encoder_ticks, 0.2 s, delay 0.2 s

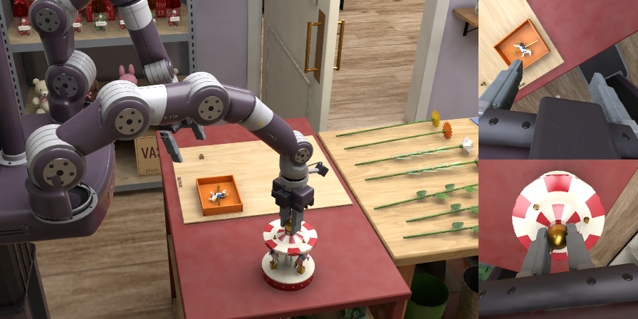R joints -13 61 19 55 0 45 157, 569 -74 165, 1 1 -100, 58 -82 0, 25. L joints -10 -6 43 127 -85 0 52, 338 141 283, 28 -5 -96, -65 -74 -16, 94. Torso joints 939. Base. Camera 253 -1186 1093, 14 83 -54, 99 -16 1
1905,2739,2262,2673,2053,2561,3835,25,1933,1978,2532,3492,1083,2051,2643,94,939,0,0,2048

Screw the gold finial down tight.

1904,2738,2262,2674,2051,2560,3961,40,1933,1977,2533,3492,1083,2051,2643,94,939,0,0,2048
